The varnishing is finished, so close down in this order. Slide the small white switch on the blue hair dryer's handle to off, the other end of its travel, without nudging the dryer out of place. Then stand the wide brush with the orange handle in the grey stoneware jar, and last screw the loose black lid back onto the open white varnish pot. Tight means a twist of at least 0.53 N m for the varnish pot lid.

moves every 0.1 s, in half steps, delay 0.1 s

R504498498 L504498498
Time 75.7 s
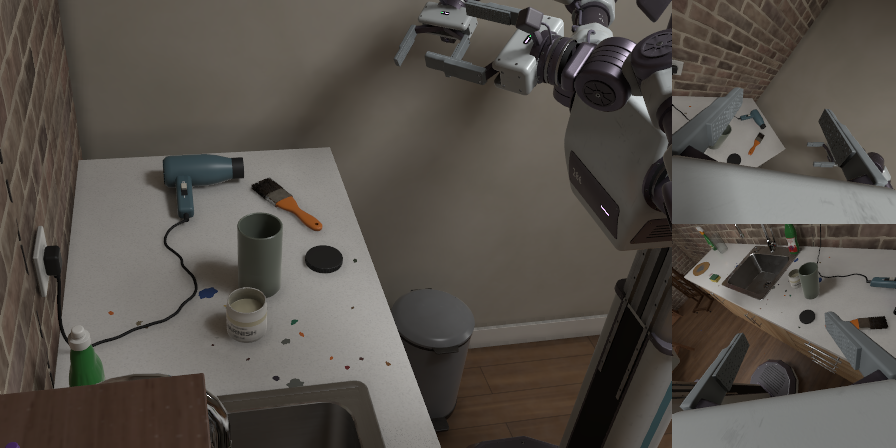C537 R552667611457552427418511556104e648642662 L545606511420507560553461575104e605607408

R504502498 L504502498
R504510498e497510501 L504510498e498512499
R503520499e497524501 L504522498e500524500
R501532498e497538501 L504534498e500538500
R501542498e497544501 L504542498e499546502
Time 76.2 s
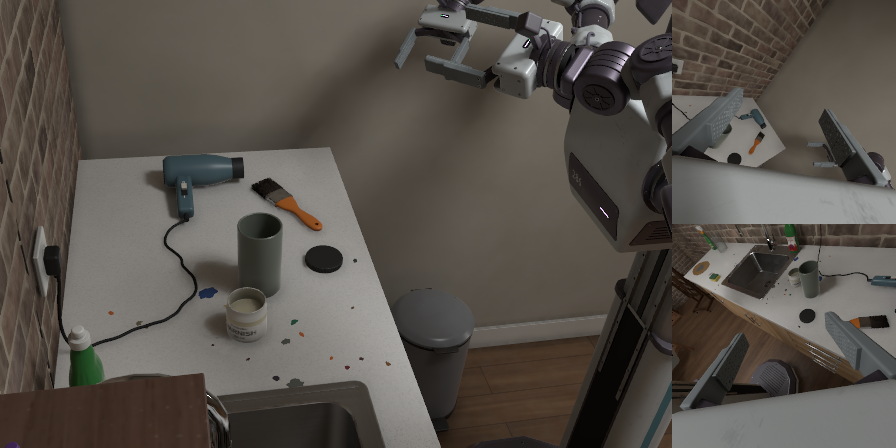C537 R553669611457552427418511556104e648644662 L546608511420507560553461575104e605609408

R502554497e500550500 L504552498e496552500
R504556498e500550500 L504556498e496552500
R504550498e500546500 L502552497e498550499
R503548499e500546500 L504550498e498548499
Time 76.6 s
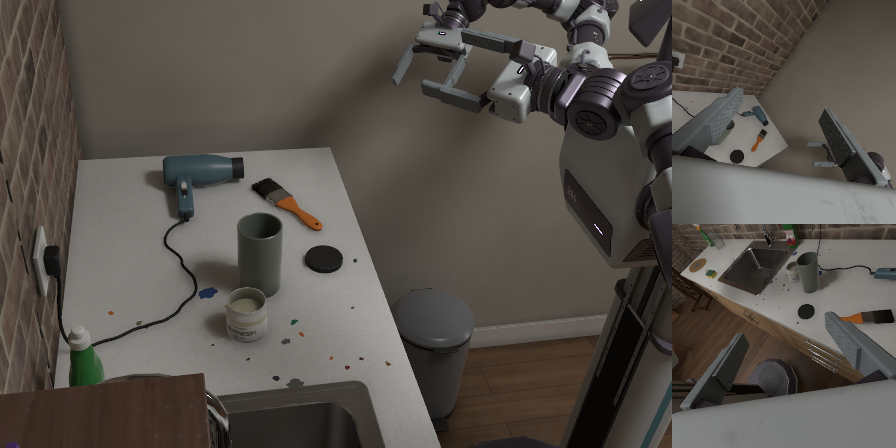C537 R552679611457552426418511556104e648653662 L545618511420507560553461575104e604619408

R504544498e500546500 L504544498e500546500
R503544499e500546500 L504544498e499546502
R503544499e500546500 L503544499e497548501
R503546499e497548501 L504546498e497550501
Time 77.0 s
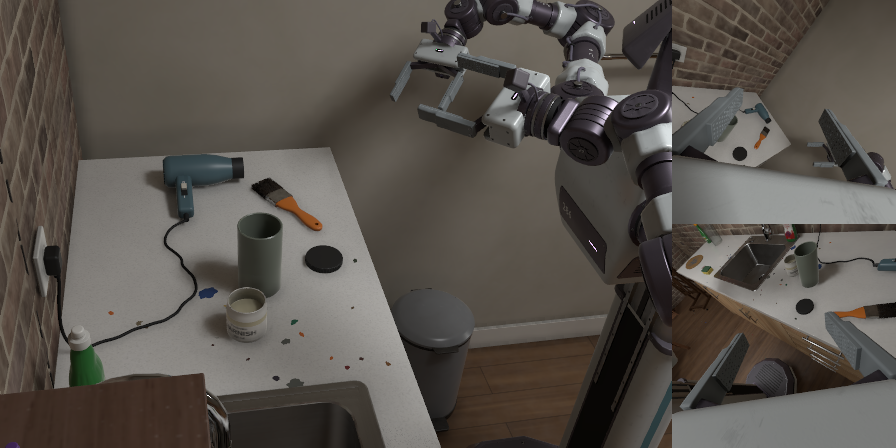C537 R552689611457552426418511556104e649662662 L545628511420507560553461575104e604628408

R504546498e499548502 L504546498e498548499
R502542497e497544501 L504542498e500544500
R502542497e500544500 L504544498e500544500
R503542499e497544501 L504542498e500546500
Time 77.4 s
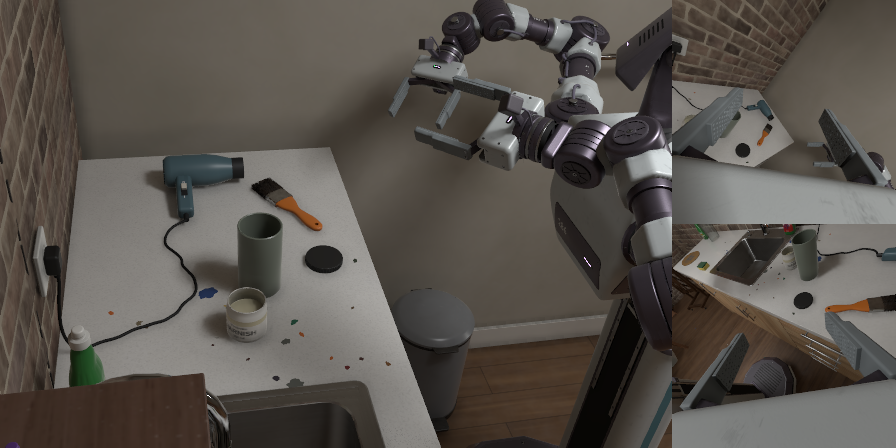C537 R552698611457552426418511556104e649672662 L545637511420507560553461575104e604637408

R503544499e500546500 L504546498e498548499
R503544499e500546500 L503544499e497546501
R502542497e500546500 L503544499e499546502
R504544498e499548502 L504544498e500548500
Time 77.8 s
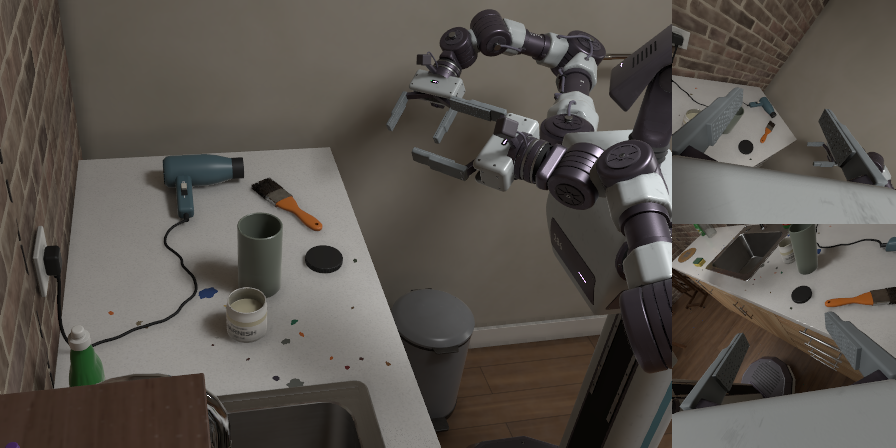C537 R552707611457552426418511556104e649680662 L546646511420507560553461575104e604646408

R504544498e497548501 L504544498e500548500
R503536499e497546501 L502536497e502544501
R501524498e497536501 L501526498e502534501
R501512498e497520501 L504512498e502520501
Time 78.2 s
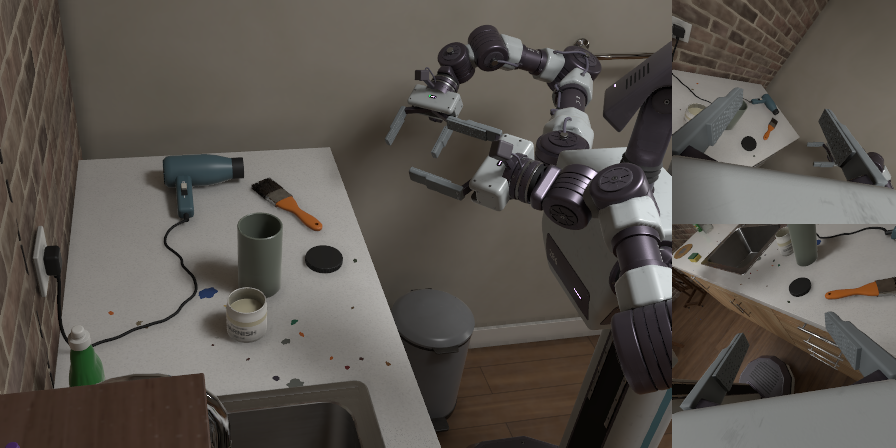C537 R553715611457552427418511556104e648690662 L545654511420507560553461575104e604655408

hold
hold
hold
hold
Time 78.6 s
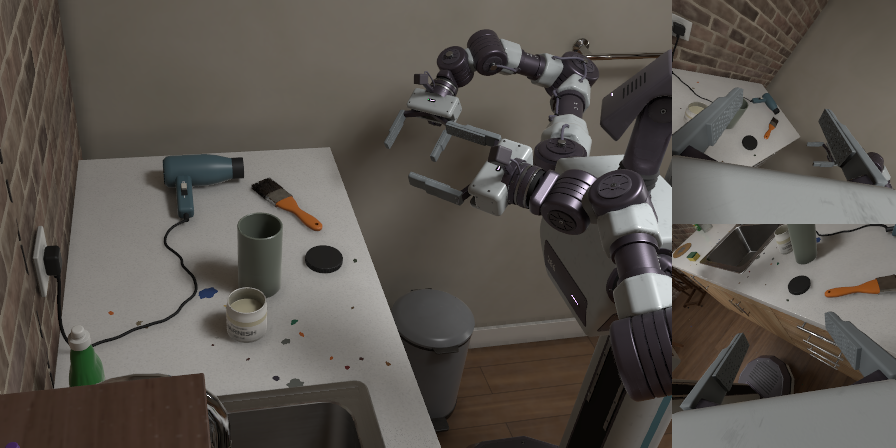C537 R552717611457552427418511556104e648692662 L546656511420507560553461575104e605657408

R483506496502502501460
R460516496504506500460
R435526494509510501460 L501500498
R418532495514514504460
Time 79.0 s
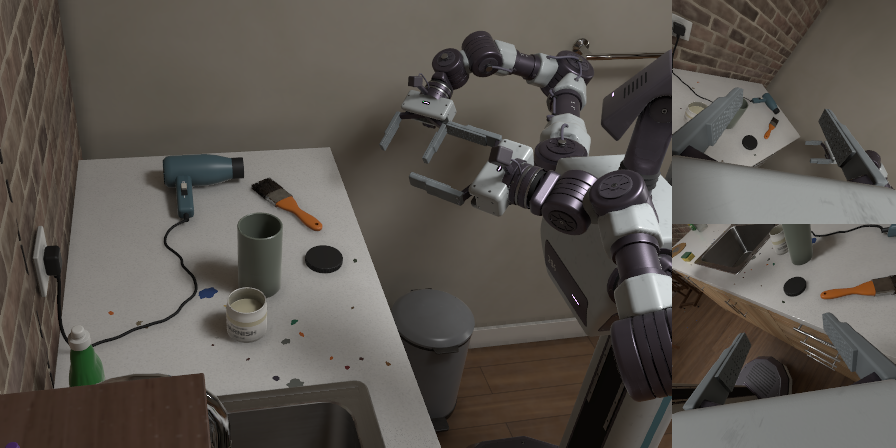C537 R547719610455554428419510558094e645692663 L546656511420507560553461575104e605657408

R402538494518518505460
R387544494518522505460
R377544495520524506460
R373542494520526506460
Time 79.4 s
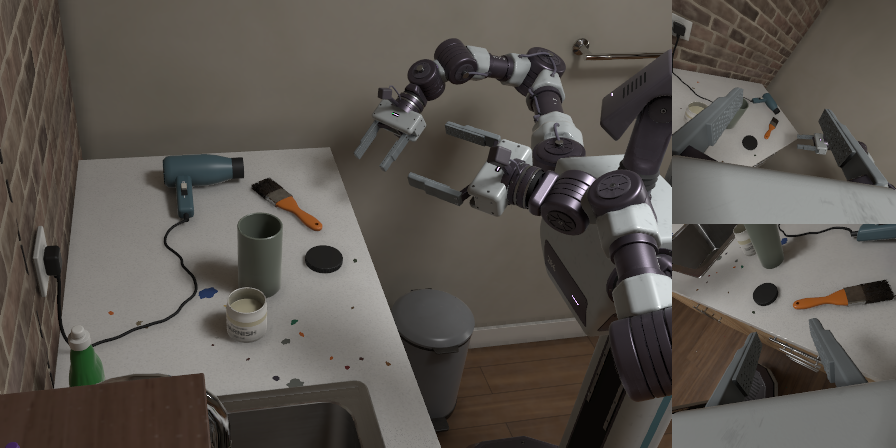C537 R527727610446560440426501568059e630692666 L545656511420507560553461575104e605657408

R371538493516532501460
R370534495511538498460
R370528495506542494464
R368520494503546495500
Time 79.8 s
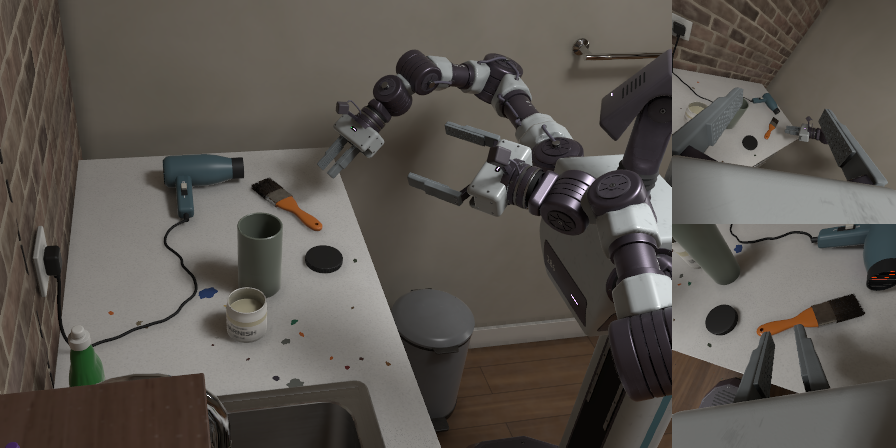C537 R502735609436565459442494581023e606696664 L545656511420507560553461575104e605657408

R368510491500546496500e361530446
R367500493499548497500e366518435
R368484494498548499500e371506424
R373474494500548500500e374500414
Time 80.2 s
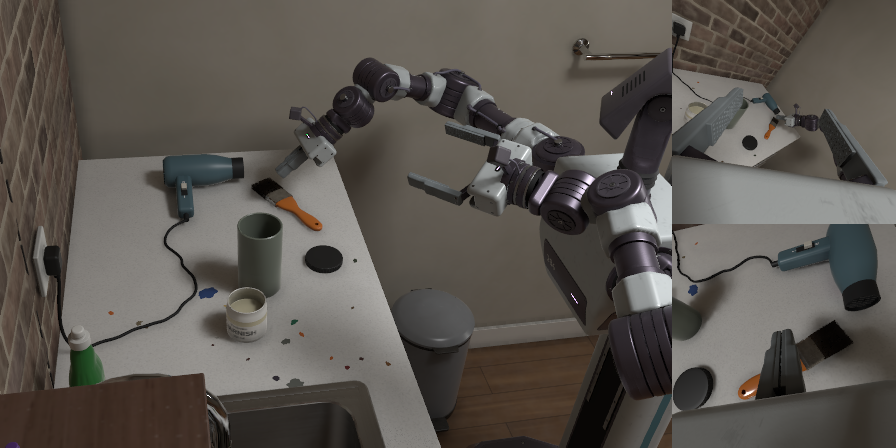C537 R475737608429567479468497595000e580702655 L545656511420507560553461575104e605657408

R378464493499546502500e386486403
R383464494498546503500
R395474497498542506500
R409486501498536506500
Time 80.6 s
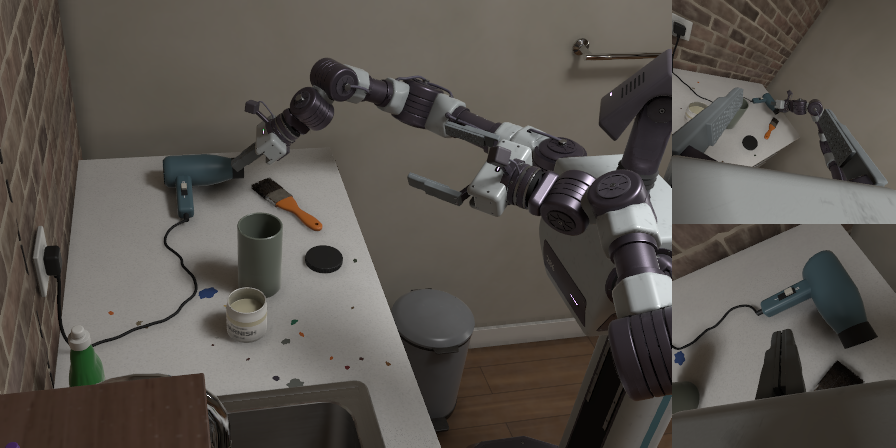C537 R451732607425567499498499600000e558701637 L545656511420507560553461575104e605657408

R430502505500528504500
R451512506500522504500
R476512504
R493504503
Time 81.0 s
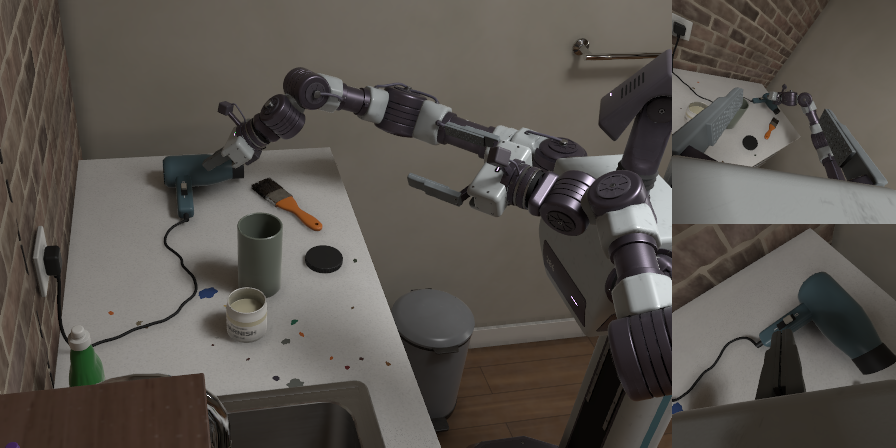C537 R438733607425565511515500599000e547699624 L545656511420507560553461575104e605657408

hold
hold
hold
hold
hold
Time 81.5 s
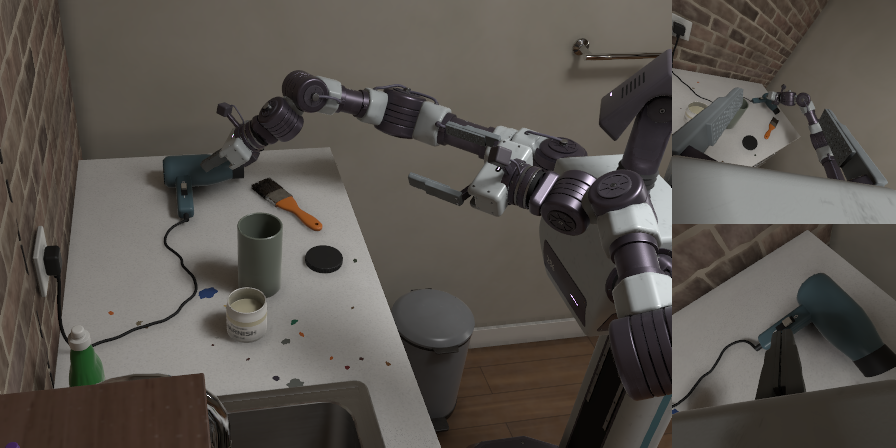C537 R438734608425564512516500599000e547700623 L545656511420507560553461575104e605657408

R505496496
R505494496
hold
hold
